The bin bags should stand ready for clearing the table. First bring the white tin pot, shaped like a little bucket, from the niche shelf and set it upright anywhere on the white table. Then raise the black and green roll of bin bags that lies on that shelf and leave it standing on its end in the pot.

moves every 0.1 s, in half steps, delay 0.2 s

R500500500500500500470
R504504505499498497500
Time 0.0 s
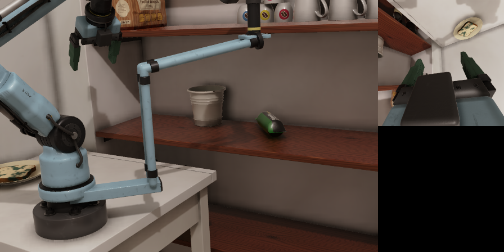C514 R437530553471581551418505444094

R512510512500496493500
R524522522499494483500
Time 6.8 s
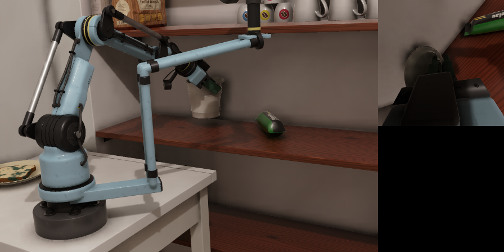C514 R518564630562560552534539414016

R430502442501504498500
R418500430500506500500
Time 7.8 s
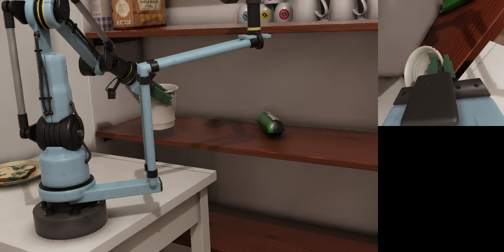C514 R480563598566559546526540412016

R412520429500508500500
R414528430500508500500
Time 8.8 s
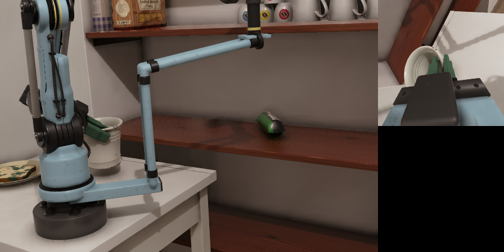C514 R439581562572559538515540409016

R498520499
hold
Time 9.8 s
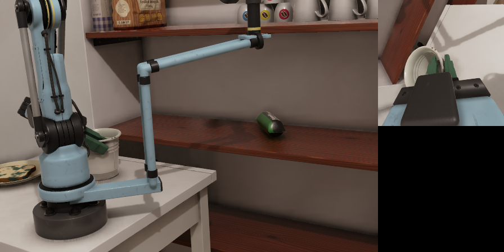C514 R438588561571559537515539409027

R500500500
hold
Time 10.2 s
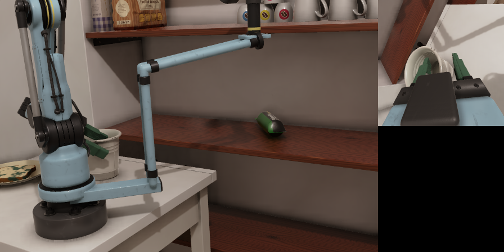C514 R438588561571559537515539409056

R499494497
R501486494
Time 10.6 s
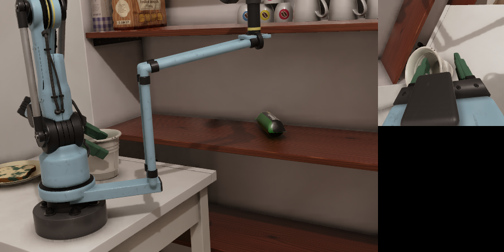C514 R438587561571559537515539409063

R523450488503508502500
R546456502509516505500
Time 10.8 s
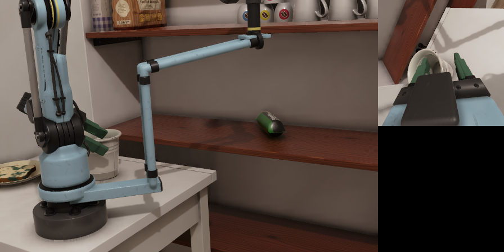C514 R438583560571559537514539409063

R570468516514522508500
R587480526519526511500
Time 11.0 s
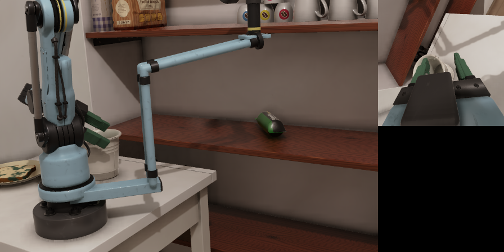C514 R441578559572560535510541409063

R598490531521528512500
R603496534521528512500
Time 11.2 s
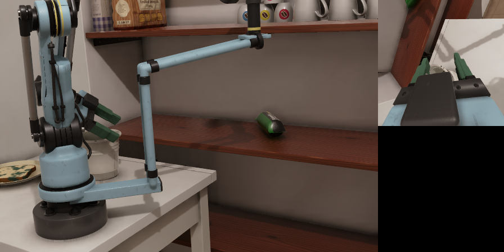C514 R450575561573561532501546411063

R606498533522528513500
R607502531522528513500
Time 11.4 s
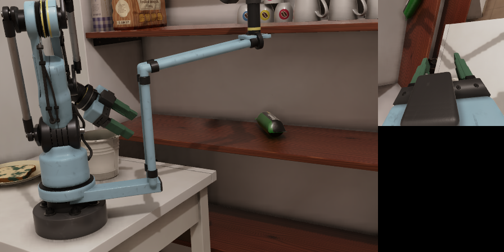C514 R460574564573562529489552415063

R607504531523526512500
R605504530523526512500
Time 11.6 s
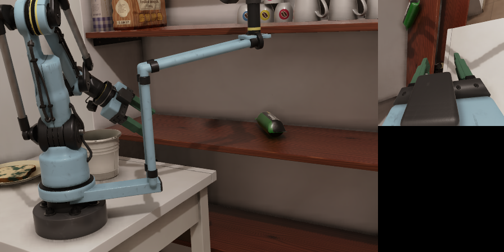C514 R472574568572564526477558421063

R606506528522526513500
R606506528521526512500
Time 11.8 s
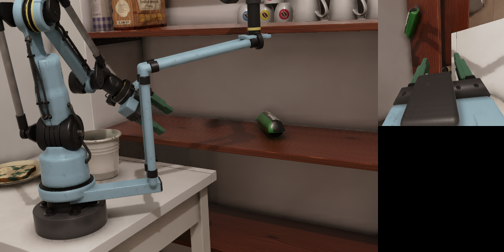C514 R483575571572565525468562429063

R608506530521524512500
R606508528522524513500
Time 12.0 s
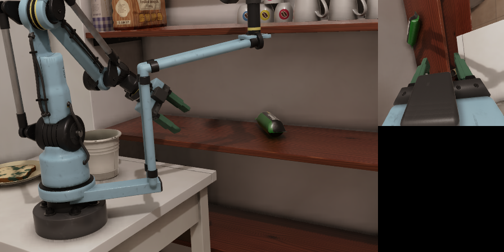C514 R494575574571567523458566438063

R608508530523526512500
R608508530523526512500
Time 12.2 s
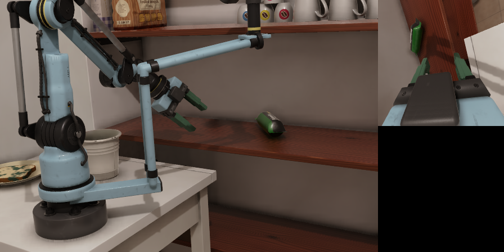C514 R505576577569569521449568447063

R606508528522524513500
R606510528522524513500
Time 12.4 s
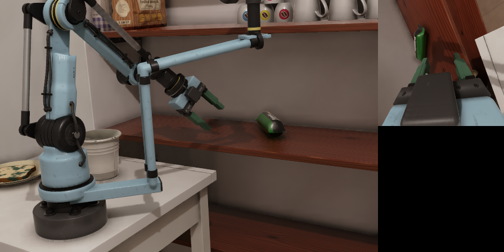C514 R517576580568570520441569458063

R605510527523524512500
R603510526522522511500
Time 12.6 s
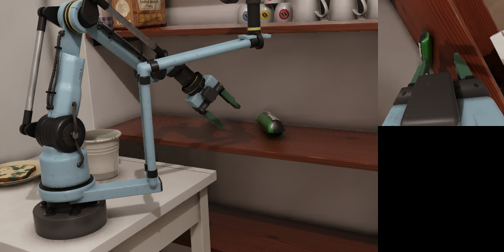C514 R525577582567572520436569466063

R586508523517518510500
R560506517512514507500
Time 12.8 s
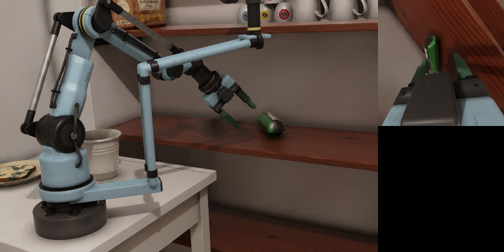C514 R539578586565573520429568480063

R536506510508508502500
hold
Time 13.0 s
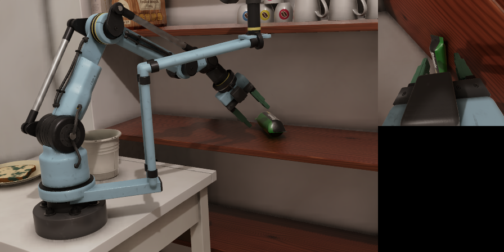C514 R547578588563575520426566489063

R503502502
hold
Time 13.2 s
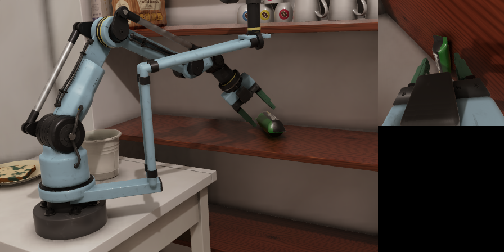C514 R550579588563575521425566492063

hold
R504504505500500504500
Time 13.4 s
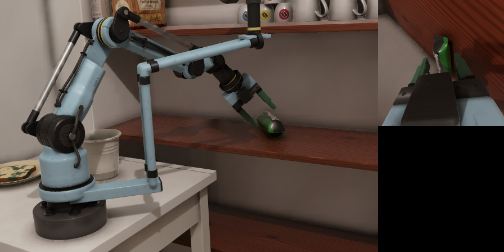C514 R551579588563575521425566492063

R510510511498500511500
R519518516499502518500
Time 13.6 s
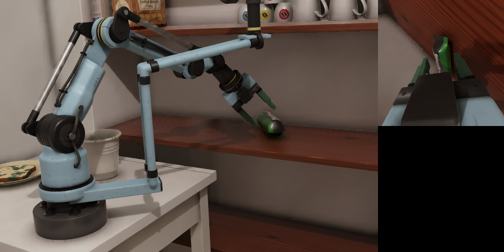C514 R550579589563575521425566492063

R524524519498502522500
R522528518498500522500
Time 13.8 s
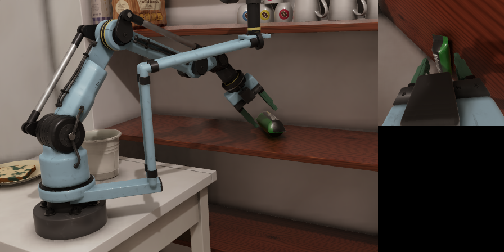C514 R552580590559578520422562492063

R521530515499500521500
R518528513500500516500
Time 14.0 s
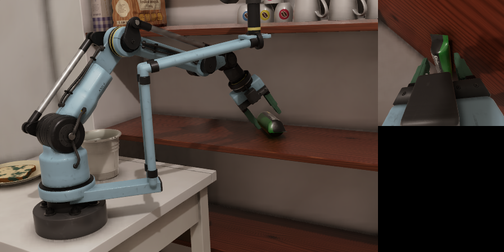C514 R555583592553583519417555492063

R514524511498500511500
R509518508498500508500
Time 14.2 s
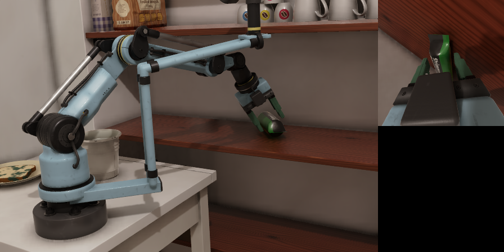C514 R557586594546587519413548492063

R505512503500500504500
hold
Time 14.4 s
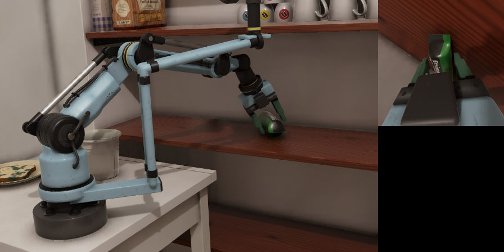C514 R558589595543588518411545491063

hold
hold
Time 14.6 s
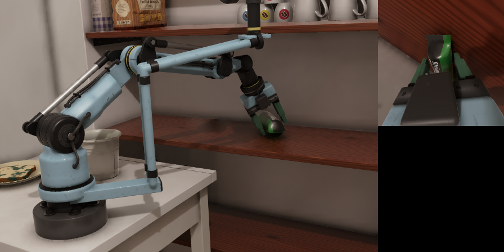C514 R558589595542589518411544491063

R500500500500500500460
R500500500500500500460
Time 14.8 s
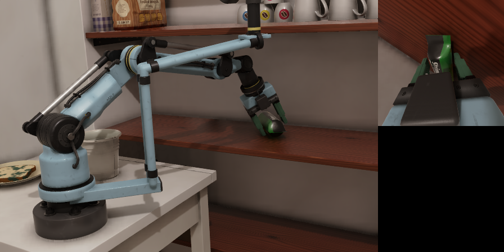C514 R558590595542589518411544491063

R500500500500500500460
hold
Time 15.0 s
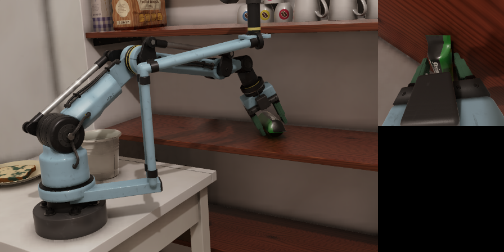C514 R558590595542589518411544491063

hold
R500500500500500500460
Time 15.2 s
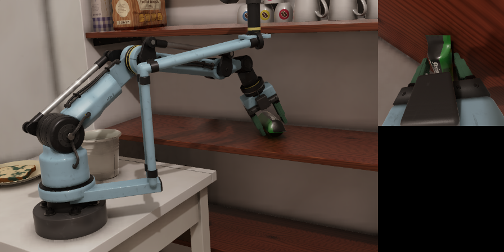C514 R558590595542589518411544491063

R500500500500500500490
R500500500500500500490
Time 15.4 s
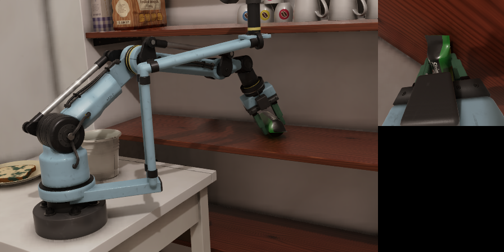C514 R558590595542589518411544491049

R500496500500500500490
R498490499500500496500
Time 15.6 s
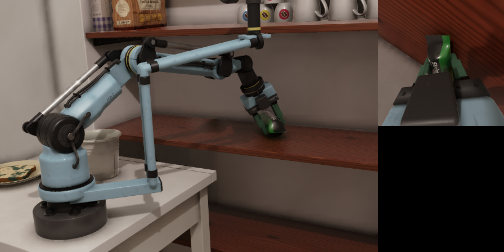C514 R558590595542589518411544491048

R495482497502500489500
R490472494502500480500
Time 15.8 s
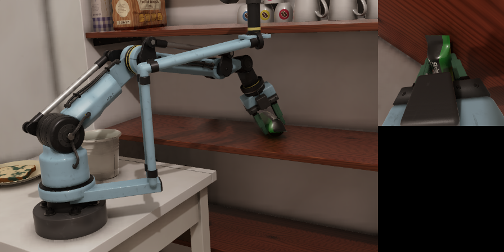C514 R558589595542589518411544491048

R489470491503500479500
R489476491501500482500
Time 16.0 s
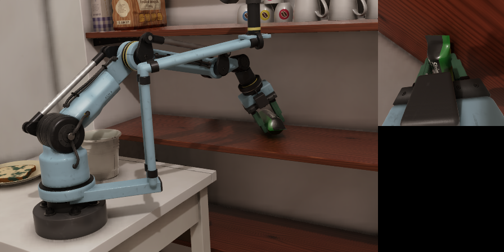C514 R558587594547586518413549492048

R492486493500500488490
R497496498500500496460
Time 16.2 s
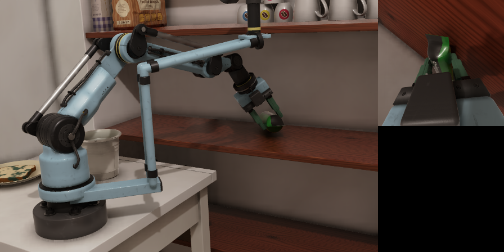C514 R557585594552583519417554492050

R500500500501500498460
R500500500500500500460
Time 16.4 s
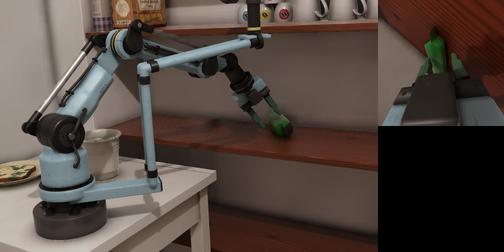C514 R556583593556580520419559492050

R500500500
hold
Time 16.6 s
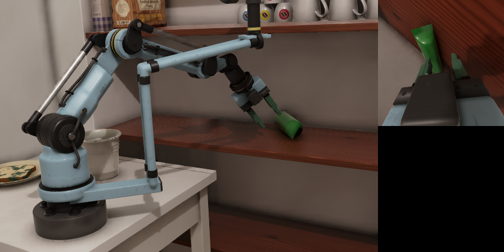C514 R556583593557580520420559492050

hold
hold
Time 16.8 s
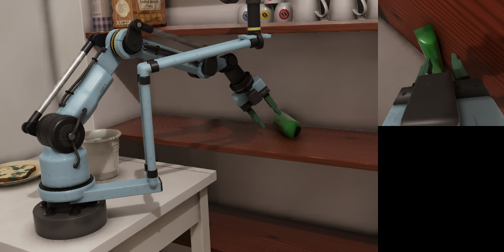C514 R556583593557580520420559492050

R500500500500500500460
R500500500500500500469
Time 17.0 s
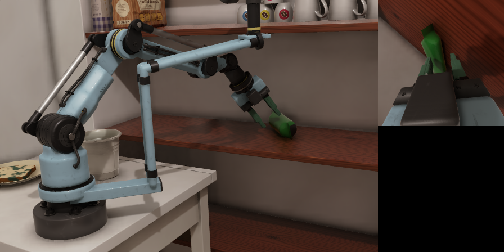C514 R556583593557580520420559492038

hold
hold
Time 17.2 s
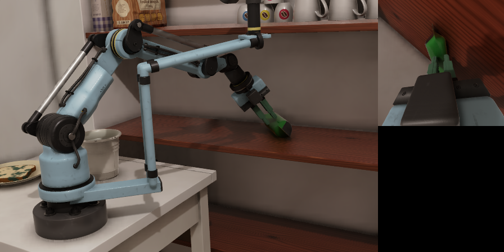C514 R556583593557580520420559492010

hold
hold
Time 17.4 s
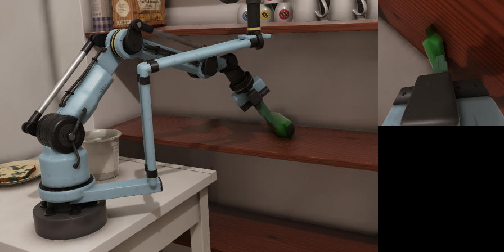C514 R556583593557580520420559492000

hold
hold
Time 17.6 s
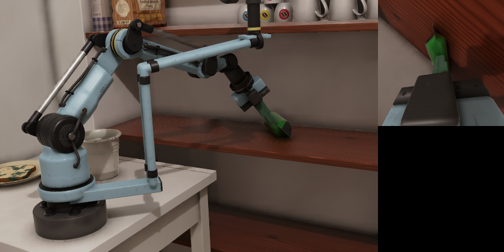C514 R556583593557580520420559492000

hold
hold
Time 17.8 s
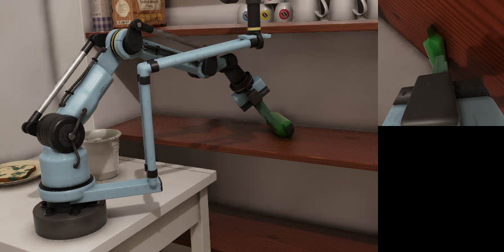C514 R556583593557580520420559492000

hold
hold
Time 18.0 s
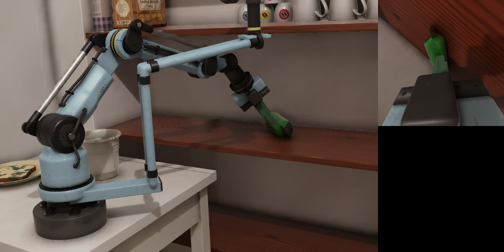C514 R556583593557580520420559492000

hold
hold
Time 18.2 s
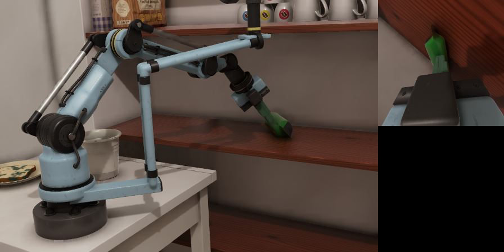C514 R556583593557580520420559492000

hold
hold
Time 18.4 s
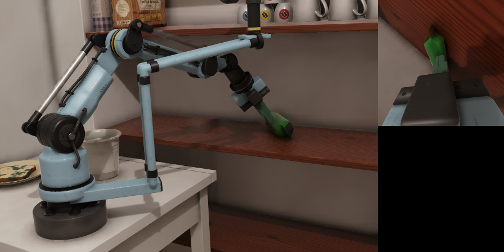C514 R556583593557580520420559492000

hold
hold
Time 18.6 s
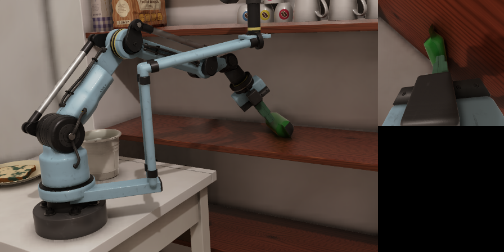C514 R556583593557580520420559492000

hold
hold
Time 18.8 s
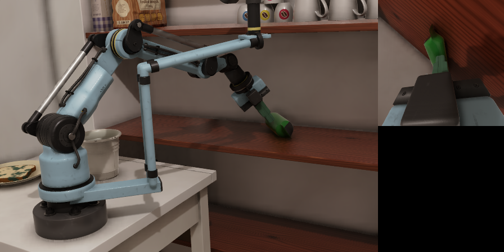C514 R556583593557580520420559492000

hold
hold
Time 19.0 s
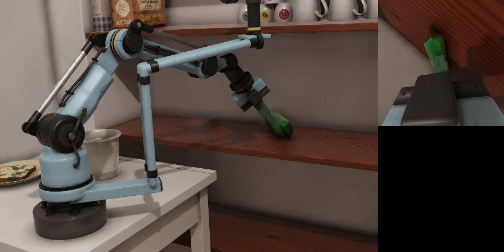C514 R556583593557580520420559492000

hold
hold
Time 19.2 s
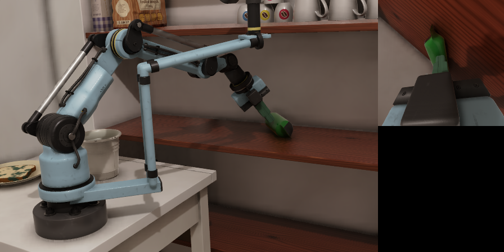C514 R556583593557580520420559492000

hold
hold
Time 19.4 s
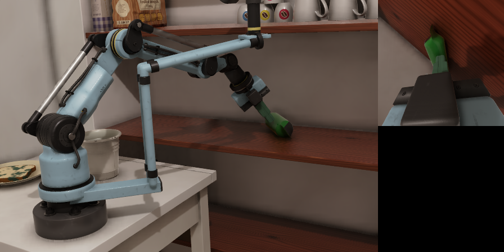C514 R556583593557580520420559492000

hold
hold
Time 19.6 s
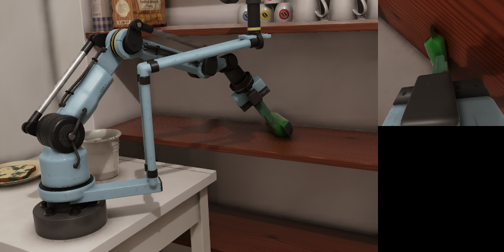C514 R556583593557580520420559492000

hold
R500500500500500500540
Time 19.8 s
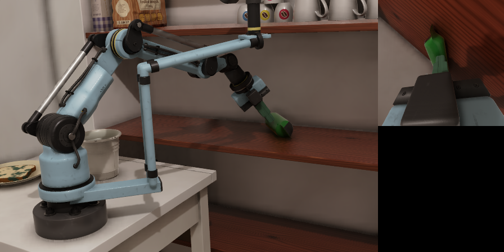C514 R556583593557580520420559492000

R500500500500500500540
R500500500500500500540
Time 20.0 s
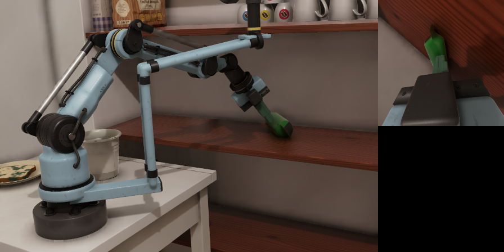C514 R556583593557580520420559492000

R500500500500500500540
R500500500500500500540
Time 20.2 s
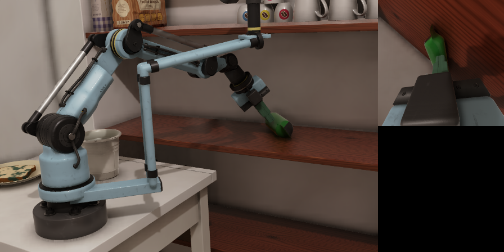C514 R556583593557580520420559492003

R500500500500500500539
hold
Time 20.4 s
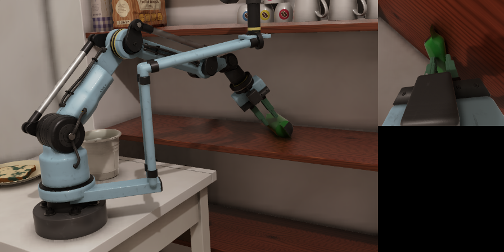C514 R556583593557580520420559492032

hold
hold
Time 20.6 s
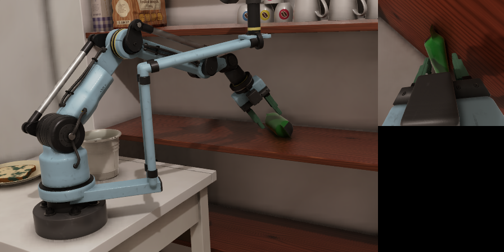C514 R556583593557580520420559492061

hold
R503500499
